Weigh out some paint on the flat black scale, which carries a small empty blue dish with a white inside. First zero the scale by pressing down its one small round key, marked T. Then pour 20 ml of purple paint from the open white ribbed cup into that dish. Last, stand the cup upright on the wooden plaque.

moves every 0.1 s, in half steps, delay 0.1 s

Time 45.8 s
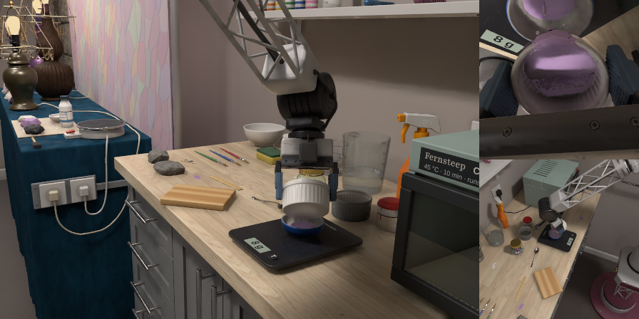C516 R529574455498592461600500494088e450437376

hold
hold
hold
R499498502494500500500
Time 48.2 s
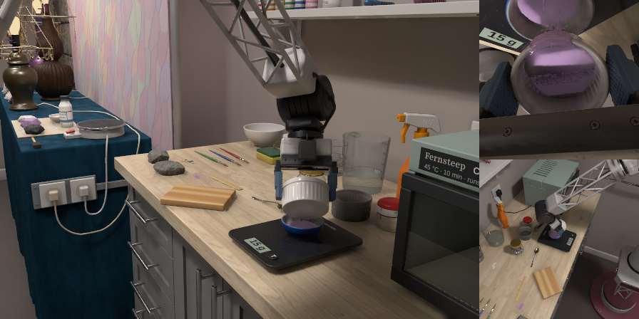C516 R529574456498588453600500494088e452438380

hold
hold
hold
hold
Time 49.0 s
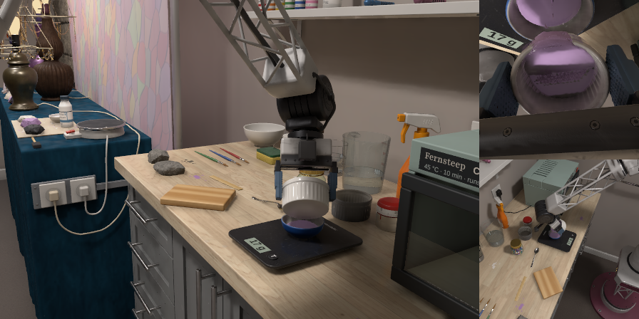C516 R529574456498588453600500494088e452438380

hold
hold
hold
hold
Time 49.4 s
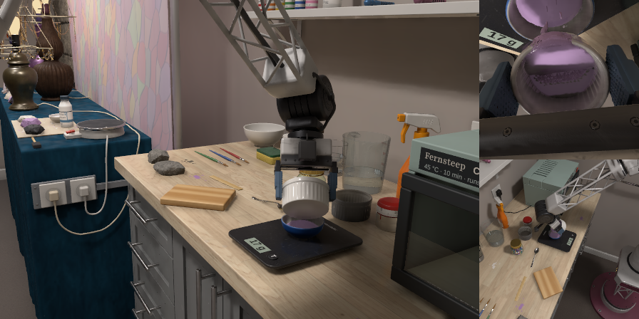C516 R529574456498588453600500494088e452438380

hold
hold
hold
hold
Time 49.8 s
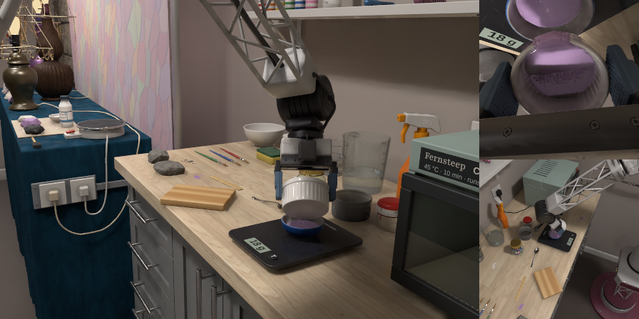C516 R529574456498588453600500494088e452438380

hold
hold
hold
hold
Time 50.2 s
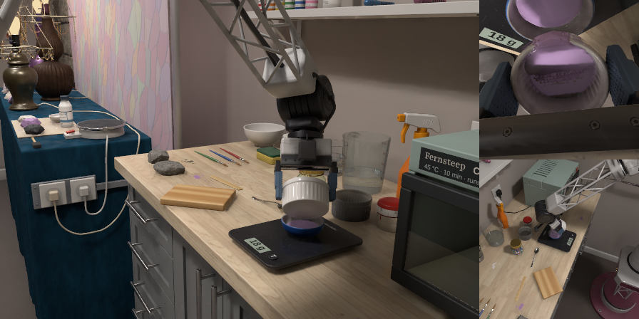C516 R529574456498588453600500494088e452438380

R500498500502500501500
R501498498508500500500
R499498496516500500500
R500498492525500499500
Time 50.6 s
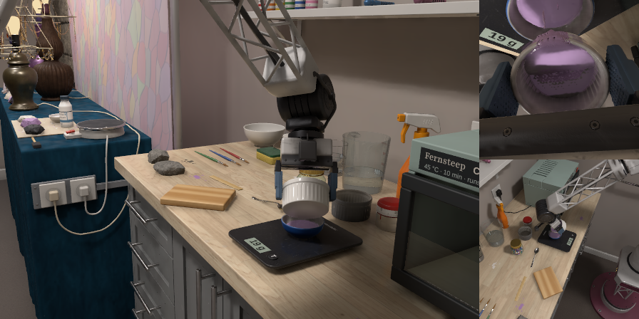C516 R529574456497590456600500494088e452438379

R500498492532500496500
R498496493538500498500
R499494496538500498500
R501492496538500498500
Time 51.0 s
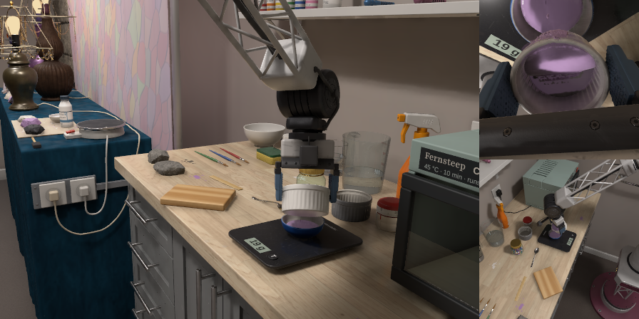C516 R529574454499598479600500494088e446435370

R501494498536500498500
R501496498528500497500
R501496498519500499500e488490482
hold
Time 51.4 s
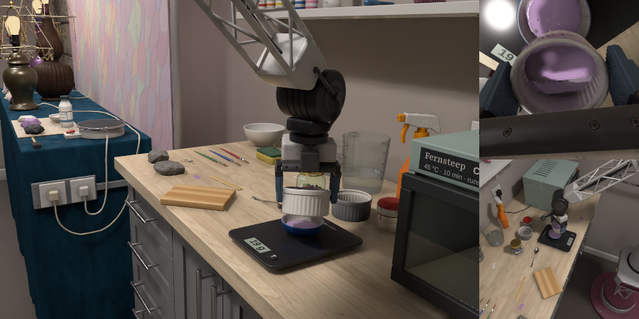C516 R529573454501600501600500494088e441433361

hold
R500500500500500500500
hold
hold
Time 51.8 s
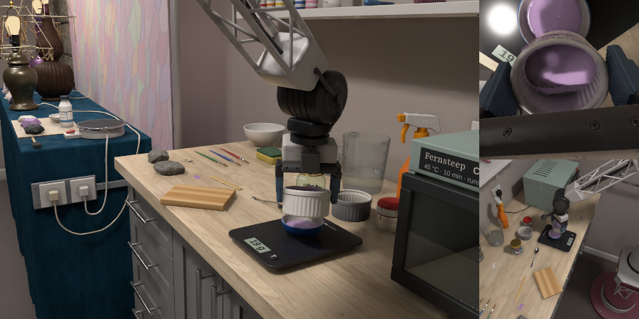C516 R529573454500600505600500494088e441432360

hold
hold
hold
hold
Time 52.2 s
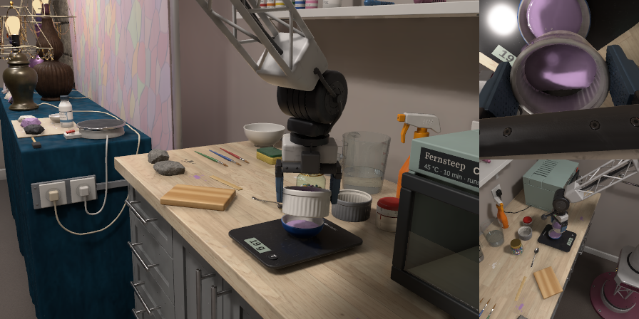C516 R529573454500600505600500494088e441432360

hold
hold
hold
hold
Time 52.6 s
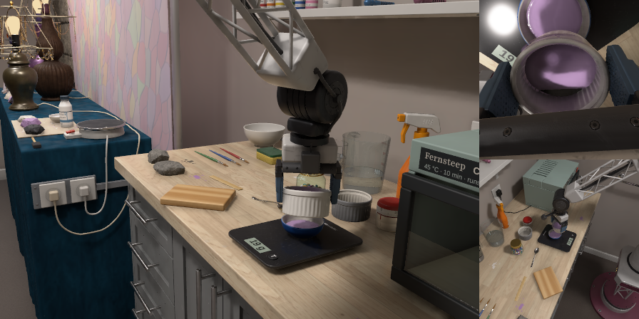C516 R529573454500600505600500494088e441432360

hold
R490498512506498500500
R479500523513496499500
R469500537519494499500
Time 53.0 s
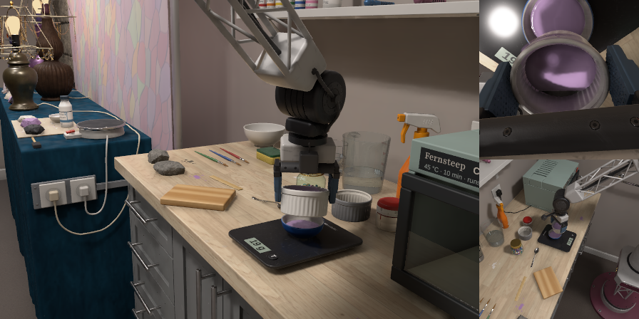C516 R528573456501600508600500495088e440432360

R459502551523492500500
R444502567527488501500
R432502579527486501500
R424502585523486500500
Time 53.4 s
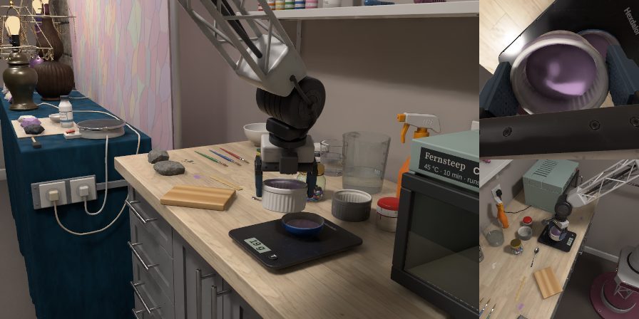C516 R520574465500598522600500501088e438432360

R422502586516484500500
R422502586510484503500
R422502586503484503500
R420502586502484501500
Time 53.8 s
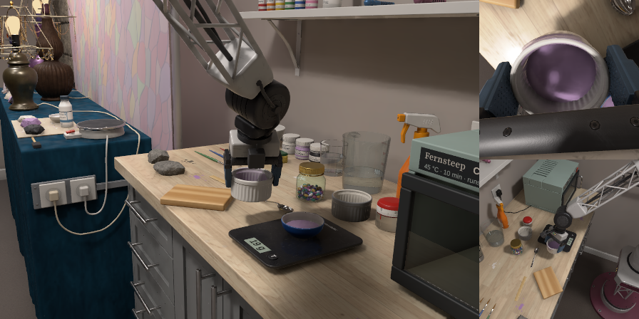C516 R502575486496594533599500513088e436433364

R420502586502484501500
R423504584500484500500
R425506583500484500500
R434506573500486500500
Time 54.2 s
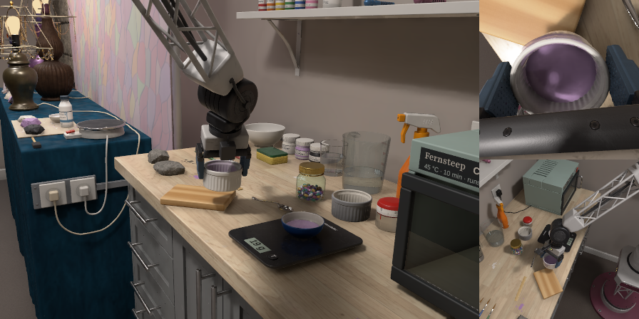C516 R488576501492594533597500523088e436434373

R444514559499488502500
R458522546501492502500
R467532536502494501500
R477534525500496500500
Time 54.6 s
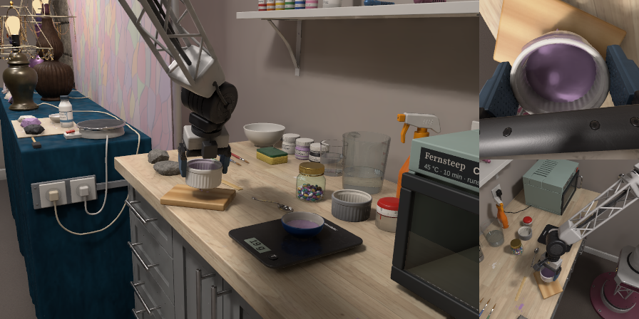C516 R476579514489594532595500531088e436437382

R485532517500496500500
R493528509
R498522501
R500512500
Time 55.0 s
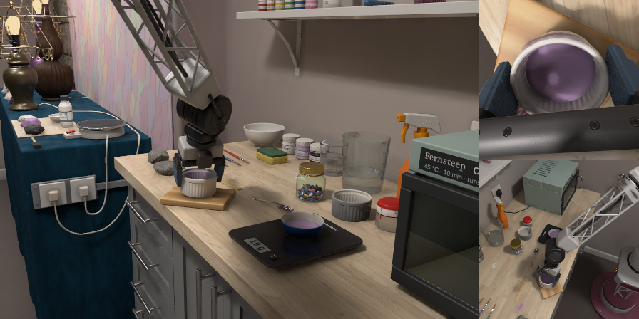C516 R472586518488594532594500534088e437439389

hold
hold
hold
hold
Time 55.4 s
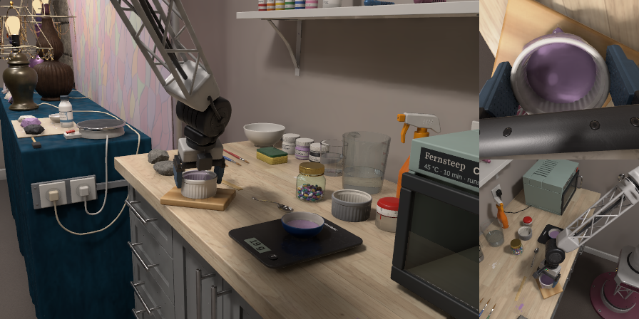C516 R472587518489594532594500534088e437440389

hold
hold
hold
R500504500500500500510
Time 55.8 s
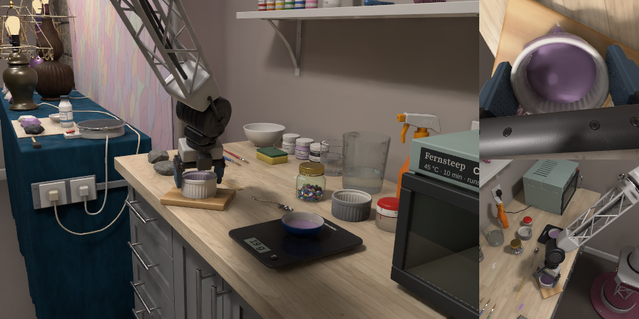C516 R472587518489594533594500534088e437440389

hold
hold
hold
hold
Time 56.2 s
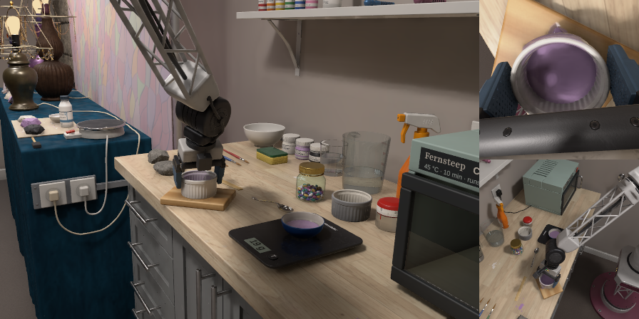C516 R472587518489594533594499534094e437440389

hold
hold
R502484494
R503464488
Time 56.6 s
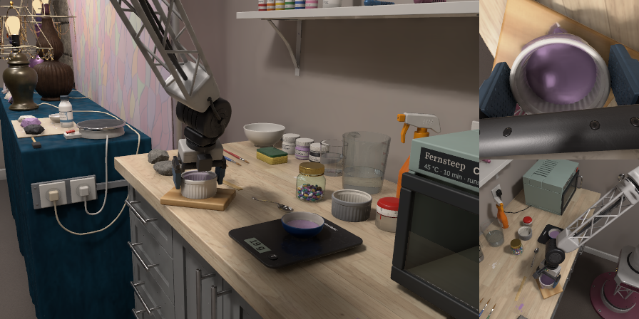C516 R472587518489594532594500534094e437440389

R506446485
R507438481
R509424474
R511412468
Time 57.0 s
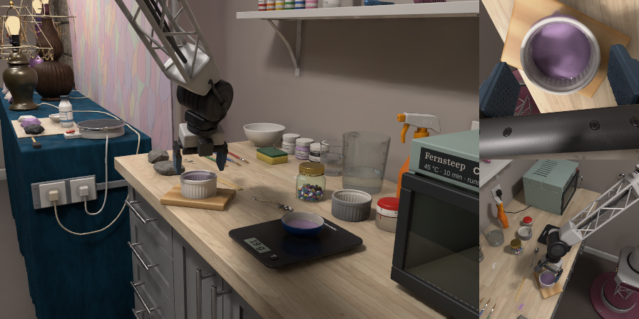C516 R473576515489594533594500534094e435437382

R510422472
R508440479
R506468487498500501500
R502486494
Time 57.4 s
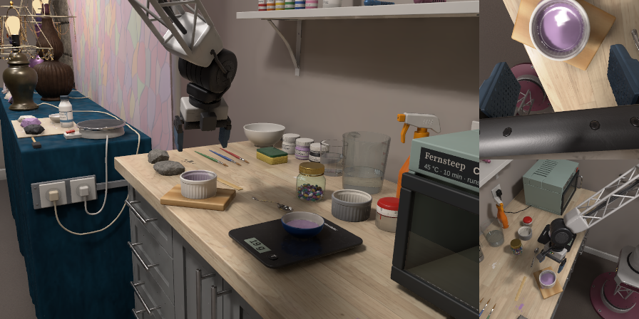C516 R475561509489594533594500534094e431433370

hold
R500500500
hold
hold
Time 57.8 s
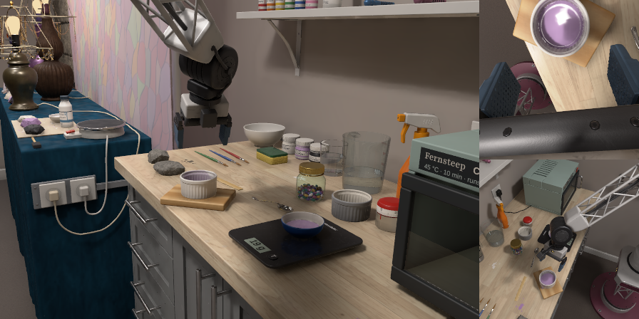C516 R475560509488594532594500534094e431432369

hold
hold
hold
hold
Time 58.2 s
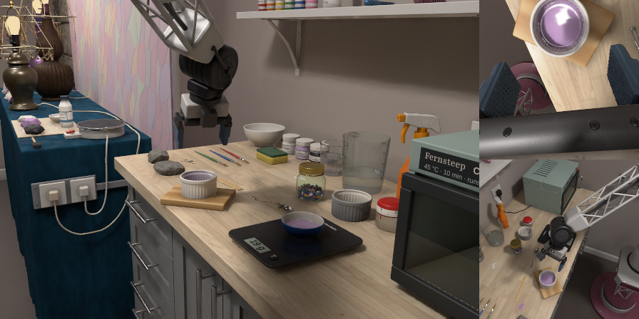C516 R475560509488594532594500534094e431432369

hold
hold
hold
hold
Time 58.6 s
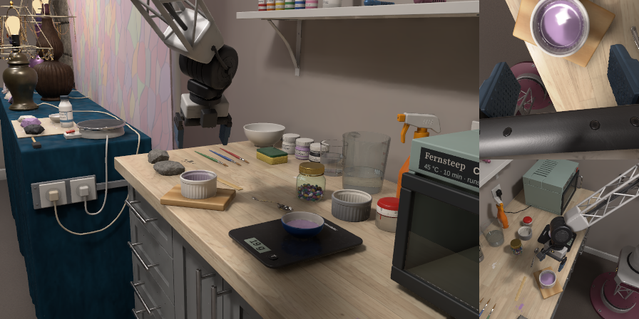C516 R475560509488594532594500534094e431432369

hold
hold
hold
hold
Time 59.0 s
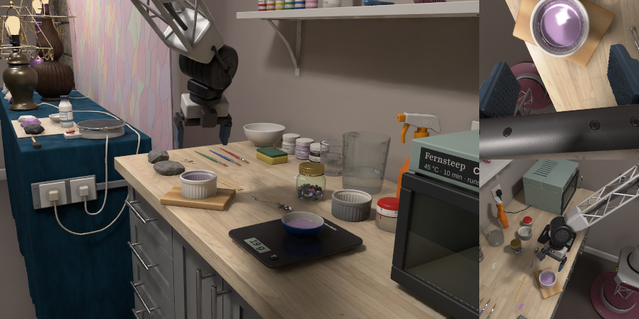C516 R475560509488594532594500534094e431432369

done
